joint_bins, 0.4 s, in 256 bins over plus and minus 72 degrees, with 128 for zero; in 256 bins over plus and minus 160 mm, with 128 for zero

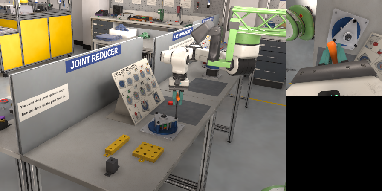R joints 52 84 -87 135 -91 96 -24, 600 61 1009, -1 0 -100, 96 29 -1, 21. Torso joints 430. Base. Camera 364 1418 1570, 27 -89 -36, -95 -31 4

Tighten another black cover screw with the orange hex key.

128 126 128 127 127 129 193 1 128 128 128 128
